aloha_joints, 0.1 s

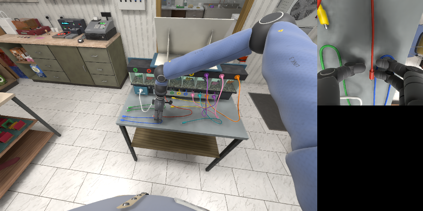R joints 101 10 -121 102 -56 8 -3, 677 83 6, -6 6 -100, -100 -6 5, 21, tips 0 -22 159, 15 23 160, -15 21 160. Torso joints 740. Base. Camera 136 8 706, 68 9 -73, 13 -99 0
[1.755, 0.180, -2.116, 1.773, -0.975, 0.133, -0.058, 0.14, 0.000, -0.022, 0.159, 0.015, 0.023, 0.160, -0.015, 0.021, 0.160, 0.740, 0.000, 0.000, 0.000]

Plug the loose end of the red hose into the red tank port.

[1.743, 0.205, -2.109, 1.772, -0.947, 0.121, -0.065, 0.13, 0.000, -0.022, 0.158, 0.015, 0.021, 0.160, -0.015, 0.021, 0.160, 0.740, 0.000, 0.000, 0.001]
